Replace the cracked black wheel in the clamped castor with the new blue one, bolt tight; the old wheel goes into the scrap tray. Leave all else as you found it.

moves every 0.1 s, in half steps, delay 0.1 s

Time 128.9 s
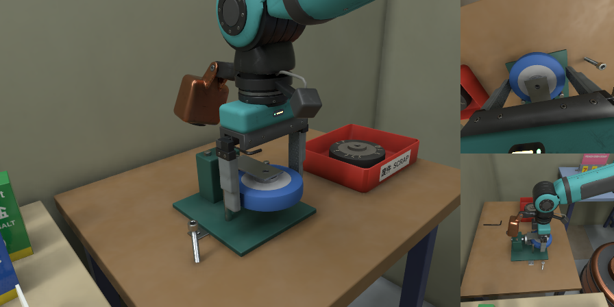C523 R510560357500600500423500436110

R490432490
R470424473502502501500
R444428455500504500500
R415454429500506500500
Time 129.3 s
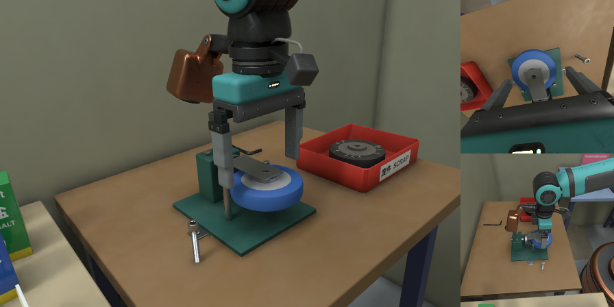C523 R507549354500600500423500437110

R393486413500508500460
R394524414500508500460
R409550425500506500460
R440558450499504502460
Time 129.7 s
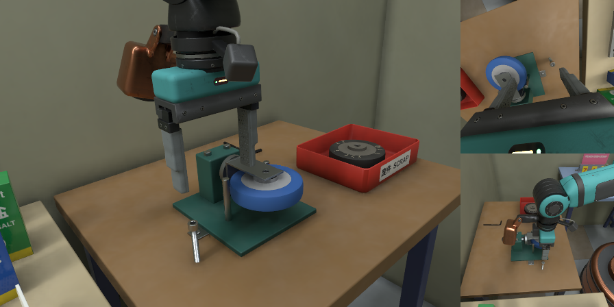C523 R491550342501600501420501440069

R468552472499502502460
R489534487499502502478
hold
hold
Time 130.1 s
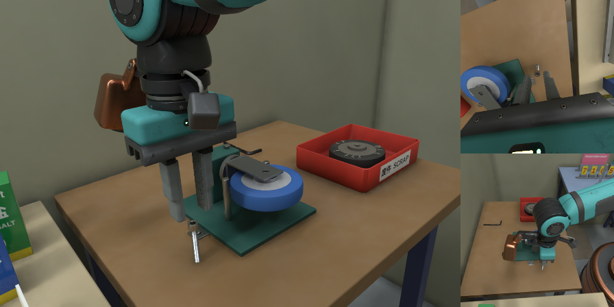C523 R487557338500600500419500441026

hold
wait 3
R502506501
R502512501
R502520501
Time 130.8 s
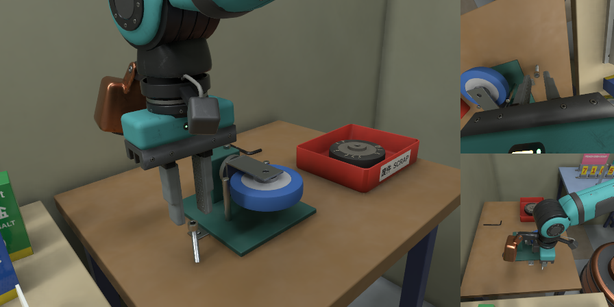C523 R487558338500600500419500441026

R503520500
R503520500
R503516500
hold
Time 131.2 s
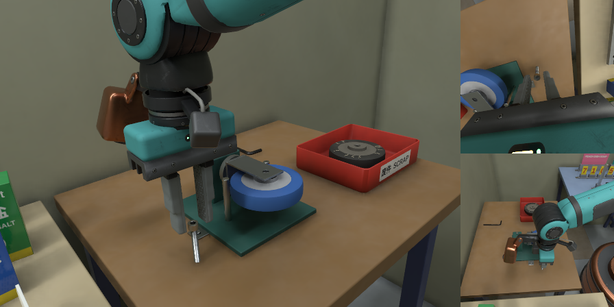C523 R487561338500600500419500441026

R501504498
hold
R501498498500500500474
hold
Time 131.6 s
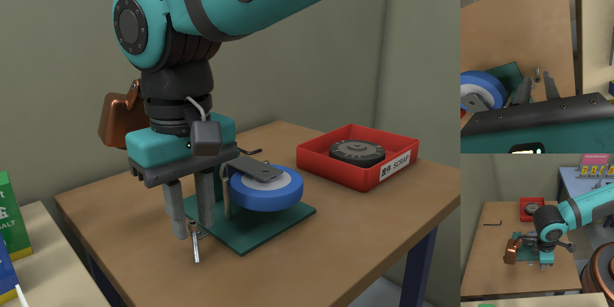C523 R487562338500600500419500441026

hold
hold
hold
hold
hold
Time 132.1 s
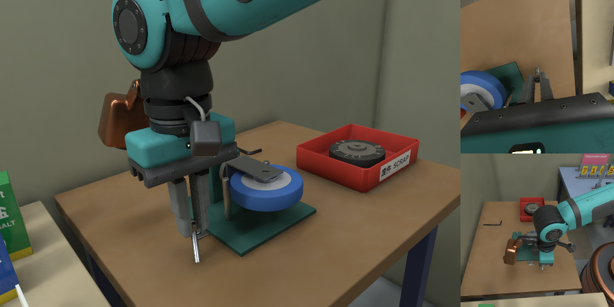C523 R487562338500600500419500441012

hold
R503484500
R504468501500498500500
R513440509502492501500
R528416520502484501500
R552398540500472500500
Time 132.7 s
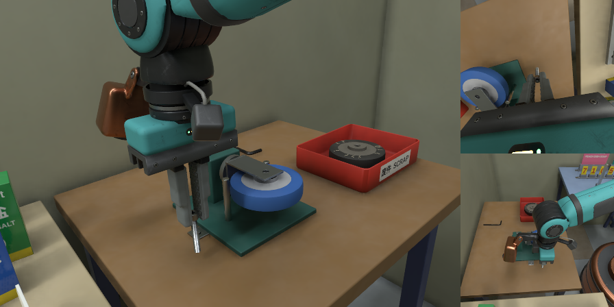C523 R488556339500600500421500438012

R575390557500462500500
R593400572500454500500
R600416577500452500500
R595444571500454500500
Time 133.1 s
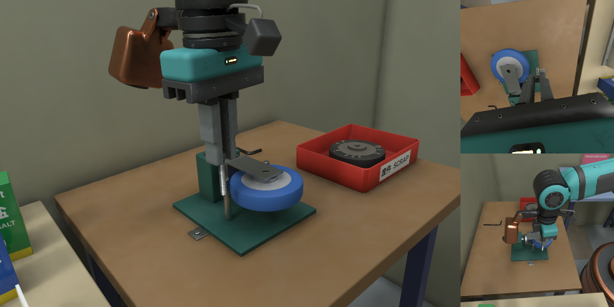C523 R500540349499600500437500423012

R577470558501460498500
R552498537501472498500
R528514520
R511518505
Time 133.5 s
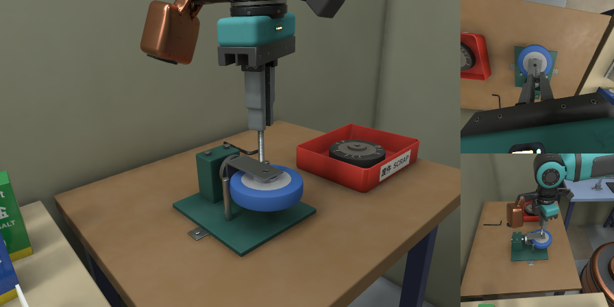C523 R510538357500600500452500412012

hold
R501504498
hold
hold
hold
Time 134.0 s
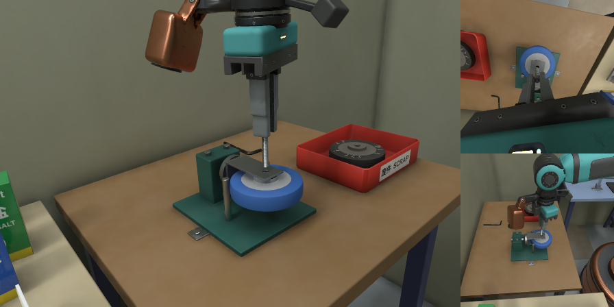C523 R510539357500600500452500412012

hold
R501502498498500499500
R501506498
R501512498
R501516498498500499500
R501522498
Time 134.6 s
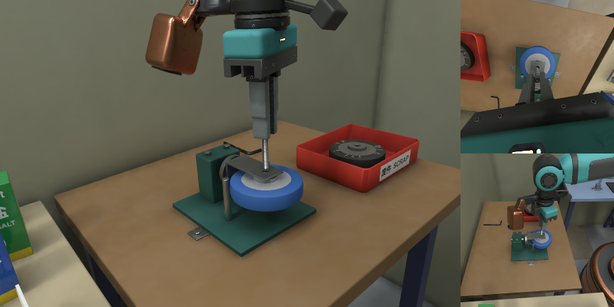C523 R510541357501600500452500412012

R501530498
R501540498
R501546498
R501542498
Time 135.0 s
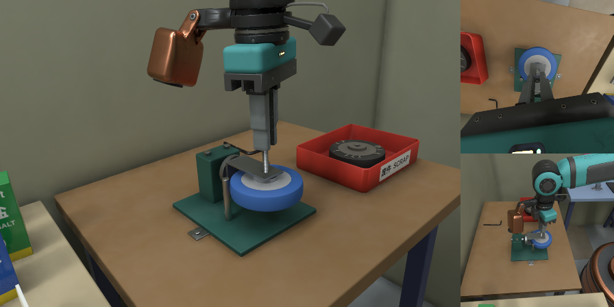C523 R510546357501600499452500412012

R501532498
R501522498
R501514498
R501508498
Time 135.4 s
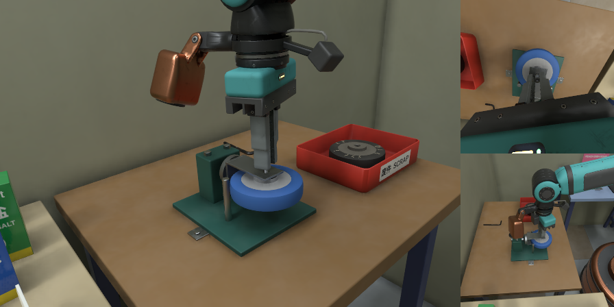C523 R510551357501600499452500412012

hold
hold
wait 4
R501500498500510500500
R501500498500526500500
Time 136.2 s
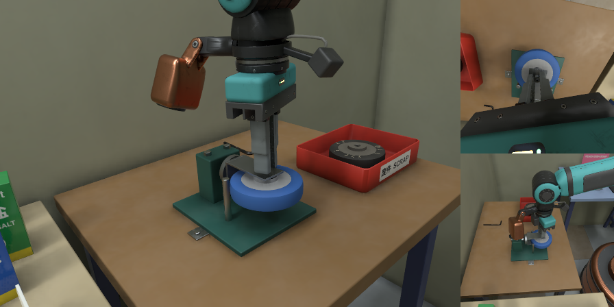C523 R510552357501600499452499412012

R501500498500554500500
R501500498502578501500
R501500498502598501500
R501500498500602500500
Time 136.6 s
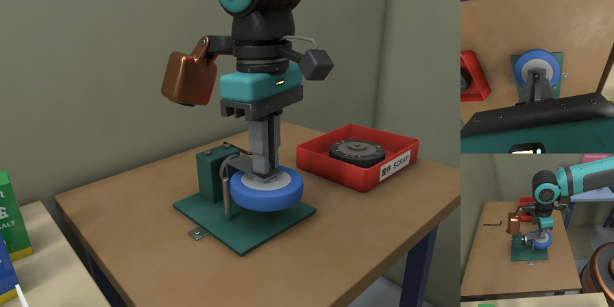C523 R510552357500600499425499434012

R501500498500588500500
R503500500500564500500
R503500500500538500500
R503500500500520500512
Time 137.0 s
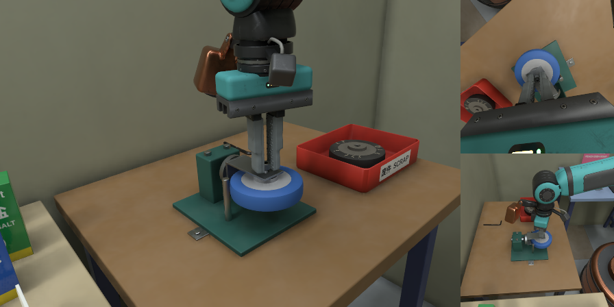C523 R510552357500600499405499468012

hold
hold
hold
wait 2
R500486500
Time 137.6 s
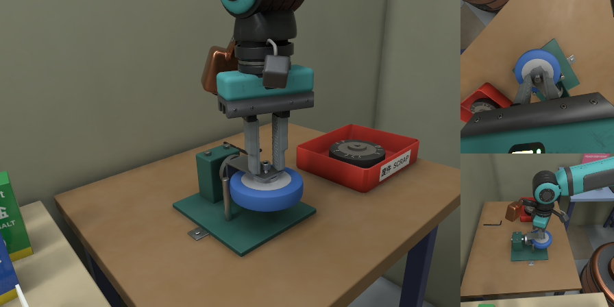C523 R511553357500600499404499472024

R500474500
R499464509504498501500
R499460522509494501500
R496464554516490504500
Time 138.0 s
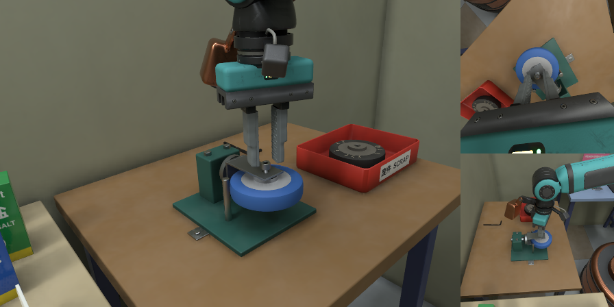C523 R510548358500600500404500471024

R492470586524486508500
R488484622531482512500
R485498647537480514500
R484514663538478515500
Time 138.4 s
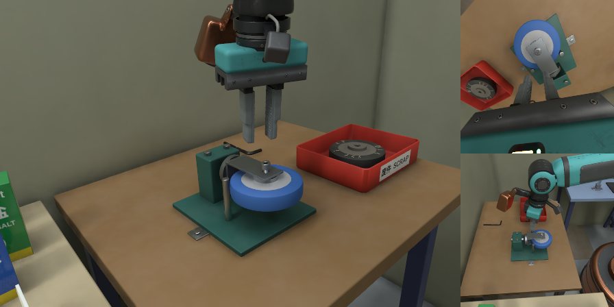C523 R509545374494599514407499463024

R483528668539478518503
R483538668539478518500
R484548663538480520500
R483556660538480520500
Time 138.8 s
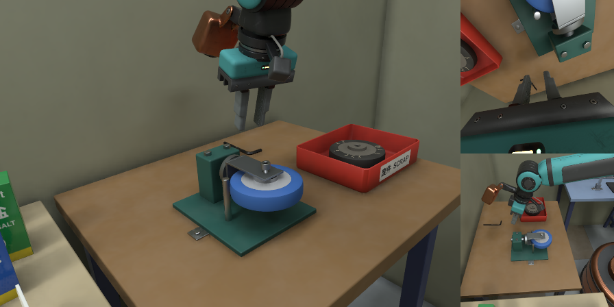C523 R506551400483593531412500452027

R483564653536480521500
R485568634533480519500
R488570609529484518500
R491562570521488512500
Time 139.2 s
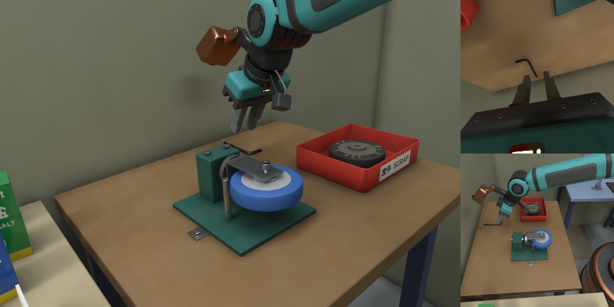C523 R503561422469585544418500443027

R498550538
R501532513
hold
R498504499502500501500
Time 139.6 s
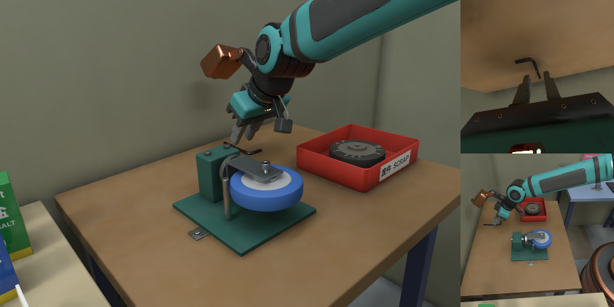C523 R503568427465581547419500441027

hold
hold
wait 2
R502504497
R502512497
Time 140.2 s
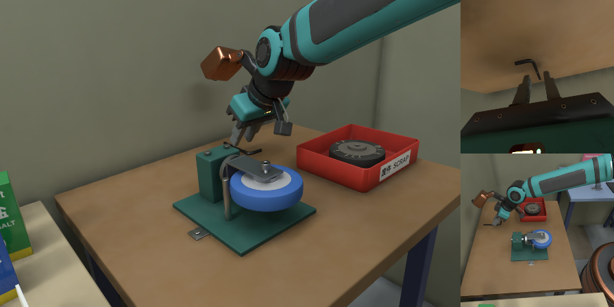C523 R502568427465581547419500441027

R502520497
R502522497
R502520497
R502516497
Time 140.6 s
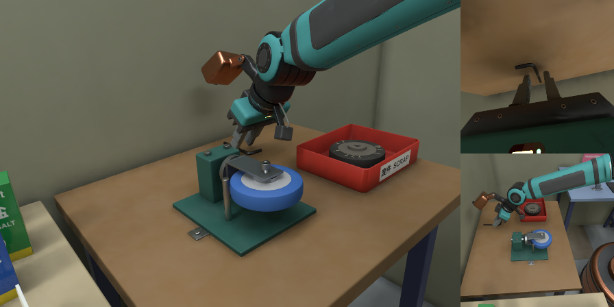C523 R503571426465581548419500441027

R501510498
hold
hold
R500500497500500500473
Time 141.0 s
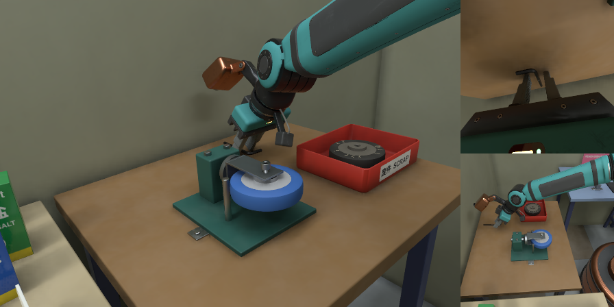C523 R503573426465581548420500441027

hold
hold
hold
hold
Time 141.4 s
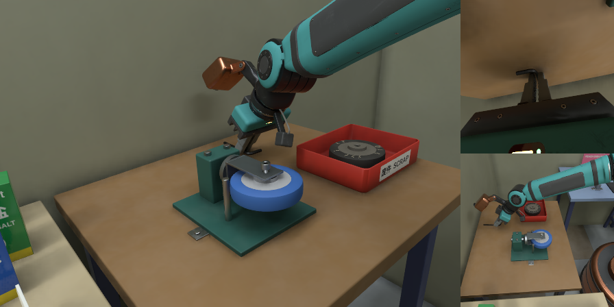C523 R503573426465581547420500441006

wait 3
R500486500
R501472496499502502500
R501448481491504513500
R502430457481508526500
R505416425467510543500
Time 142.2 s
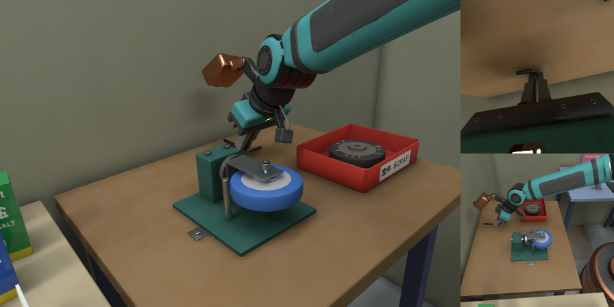C523 R503569425463581546419497442006

R506410396456510554500
R507410374447508563500
R506414361445506569500
R508422355445506574500
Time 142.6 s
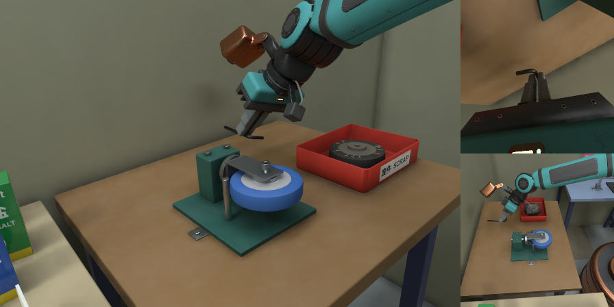C523 R504556410444577531421462451006

R507428353445504576500
R509434354447504580500
R511438355449504584500
R512442361452504587500
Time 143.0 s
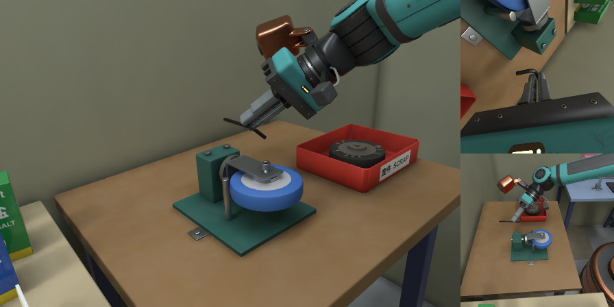C523 R505546388417555514444423470006

R514446367457506587500
R515458387462508581500
R514472412470510569500
R511494444478508548500
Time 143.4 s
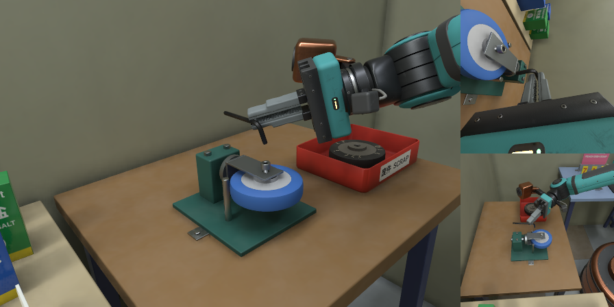C523 R507538368402516509484402492006

R505512469487504528500
R502518487
hold
hold
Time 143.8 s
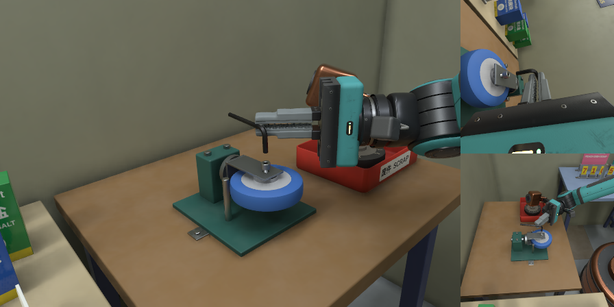C523 R508539363401500511500400500006

hold
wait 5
R501502498
R501504498
R501508498
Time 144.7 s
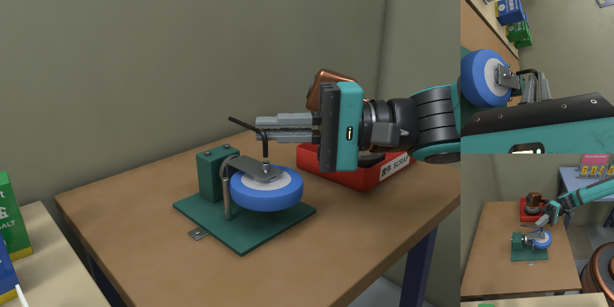C523 R508540363401500511500400500006

R500508497
R500508497
R500506497
R500504497
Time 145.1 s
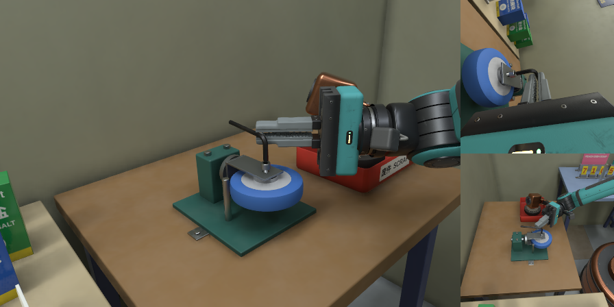C523 R508542363401500511500400500006

R501502498
hold
R501500498
hold
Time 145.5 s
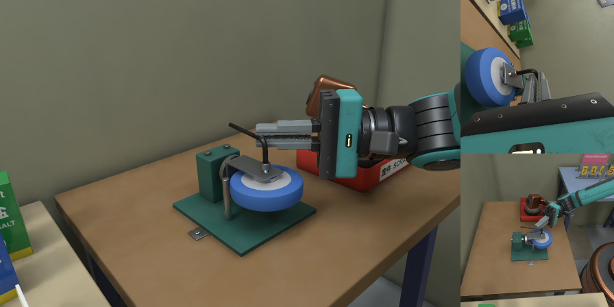C523 R508542363401500511500400500006

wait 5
R501500498
R501502498
hold
hold
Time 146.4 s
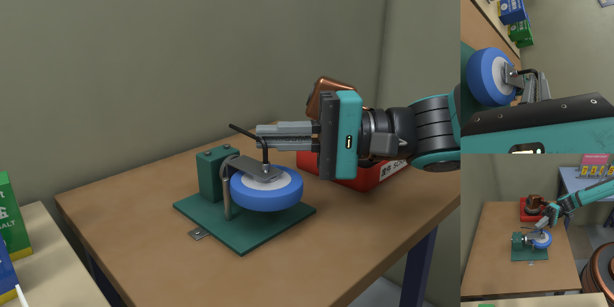C523 R508543363401500511500400500006

R500500497500500500516
hold
hold
hold
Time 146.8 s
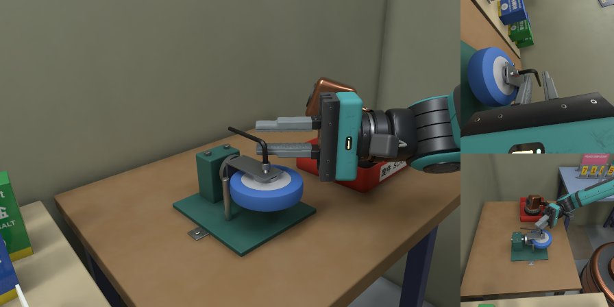C523 R508543363401500511500400500022

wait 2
R514498498
R525496496501500498500
R536494494502496494500
R536488491503490485500
R523478489507478470500
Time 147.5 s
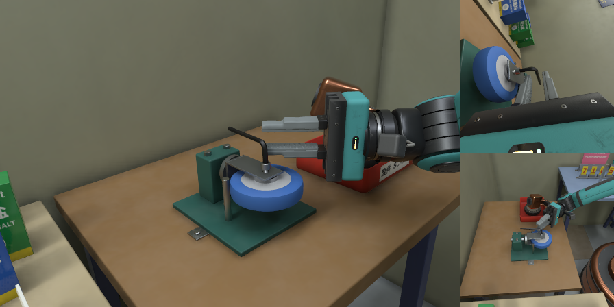C523 R511543363401501510499400500022

R505470489508464454500
R485462489514452436500
R471462492518446420500
R464466496524448409500
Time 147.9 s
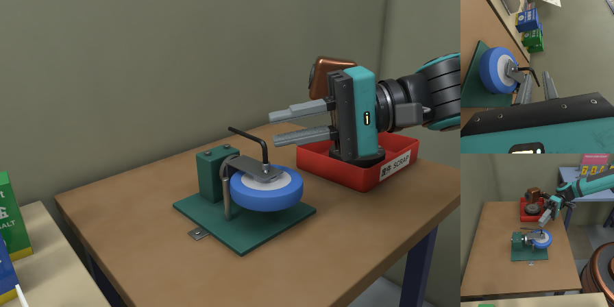C523 R512539361403525492476403492022

R460470501528452399478
R458480507533462396500
R457490511537470394500
R461508516543478393500
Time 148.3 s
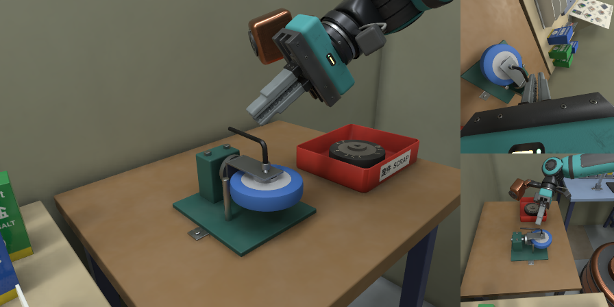C523 R505535361434571477436430469000

R466522517545484397500
R473542517541490409500
R481554513535494424500
R491558509525498449500
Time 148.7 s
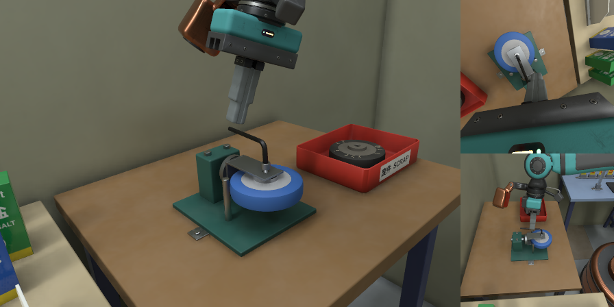C523 R500539364482598492414480452000

R498552503514498471500
R502534501
hold
R501506498500500497500
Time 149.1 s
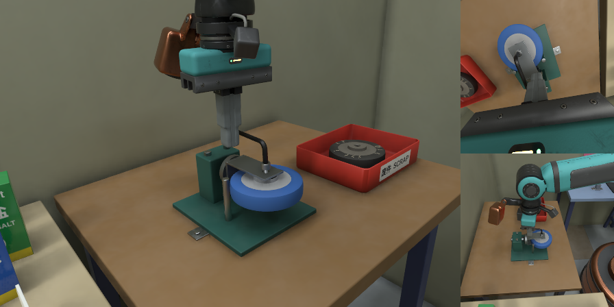C523 R499547365499600500413500450000

R501500498
hold
hold
hold
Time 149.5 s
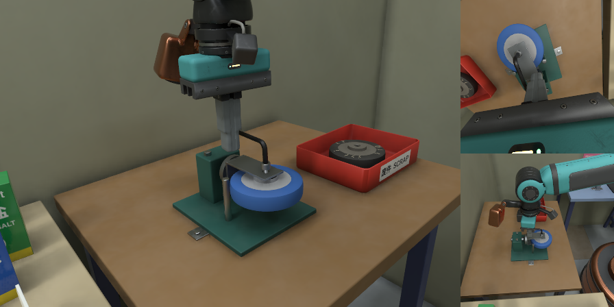C523 R499547365500600500413500450000

R506498505
R515498513
R528498523502498501500
R541498529502496501500
R562496527502494501500
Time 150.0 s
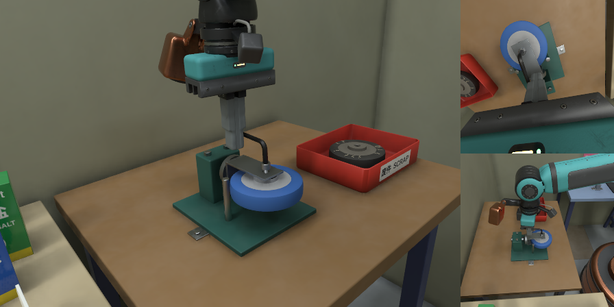C523 R502548367500600500413500450000

R579496520500494500500
R597496496500492500500
R603496466500492500500
R593498429500492500500
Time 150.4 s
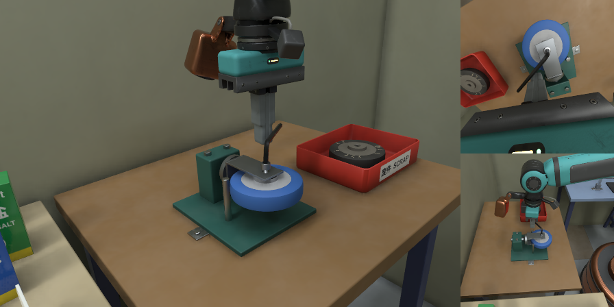C523 R515547369500600500415500447000

R568496401500492500500
R526498385500490500500
R484498382500490500500
R439498400500490500500
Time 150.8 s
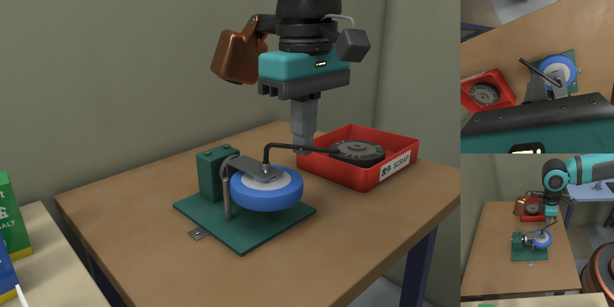C523 R522547353499600500418500442000

R411500426498492499500
R390498468498492499500
R385498509498492499500
R398498552500490500500
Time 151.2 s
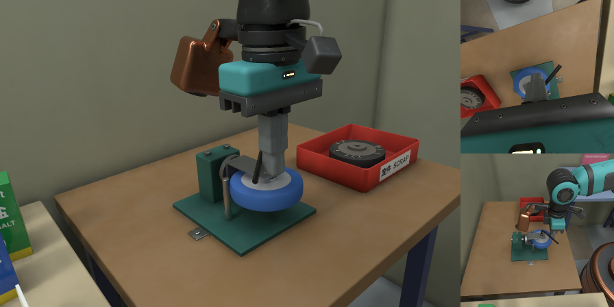C523 R507547345500600500421500439000

R422498584499490502500
R465498608500490503500
R506498615500492503500
R553498605502492501500
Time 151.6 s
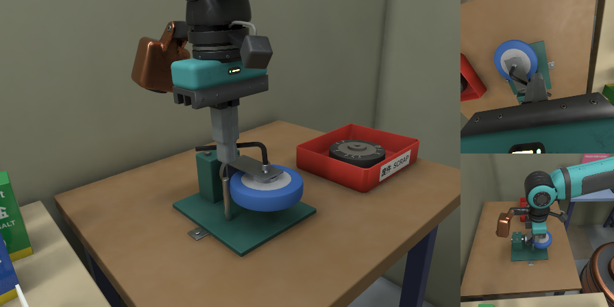C523 R498547359500600500424500435000

R586496582500492500500
R610496542500490500500
R618496501500490500500
R609498455502490501500
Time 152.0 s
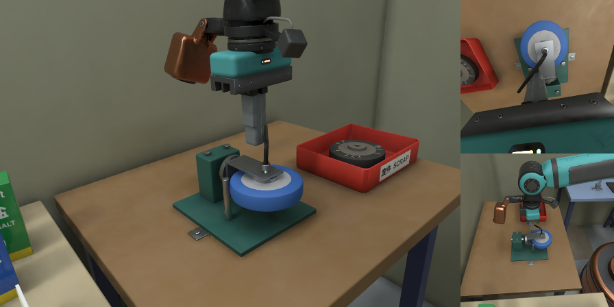C523 R512547369499600499428499431000

R588498418501492498500
R548498392501492498500
R509498381501492498500
R462498389500490500500
